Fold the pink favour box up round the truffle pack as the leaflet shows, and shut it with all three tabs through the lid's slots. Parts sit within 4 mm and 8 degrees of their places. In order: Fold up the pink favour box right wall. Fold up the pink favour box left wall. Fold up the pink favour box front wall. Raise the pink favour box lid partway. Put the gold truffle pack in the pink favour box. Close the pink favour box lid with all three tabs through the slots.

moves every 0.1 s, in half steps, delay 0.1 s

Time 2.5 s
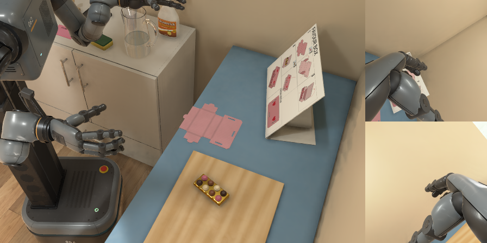C549 R457664392590504544544489411096t517487622i529606624m506607625r482607621e335711425 L492654505574498433433484427096t517513622i529394623m506393625r482393621e404721560

B541498456
R512506496 L516506495 B550498447
L511504494 B553497445
B550497447
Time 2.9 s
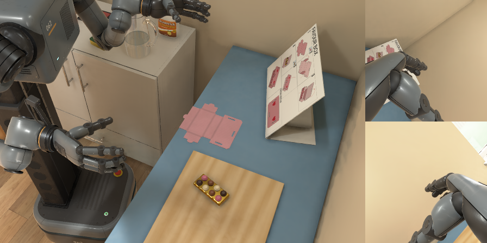C549 R462665379595505532532489406096t517487622i529606624m506607625r482607621e342711427 L511655486565499424425484436096t517513622i529394623m506393625r482393621e426721554

B542498457
B529499473
B513500489
R495496506 L493496508
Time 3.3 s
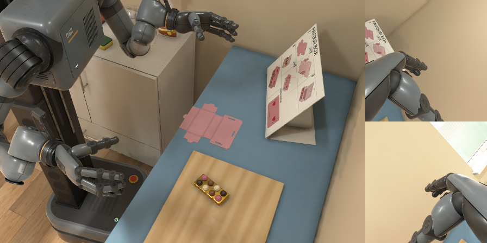C549 R465665366598505520520489403096t517487622i529606623m506607625r482607621e352711429 L526655466555499417418484446096t517513622i529394623m506393625r482393621e452721543

R492494506
hold
hold
hold
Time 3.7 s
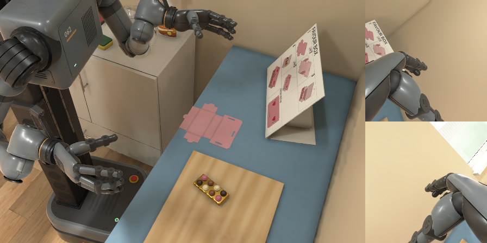C549 R464664367598504521521489403096t517487622i529606623m506607625r482607621e353711428 L525654468556499417418484445096t517513622i529394623m506393625r482393621e452721543

hold
hold
hold
hold
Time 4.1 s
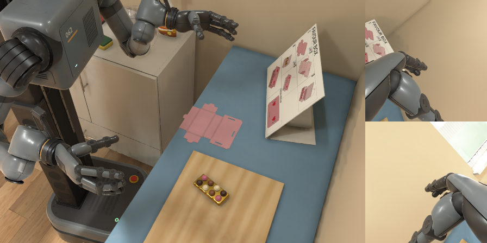C549 R464664367598504520521489403096t517487622i529606623m506607625r482607621e353711428 L525655468555499417418484445096t517513622i529394623m506393625r482393621e452721543

hold
Lm500505500r500501500
Lm500529496r502518501
Lm500553478r504547491
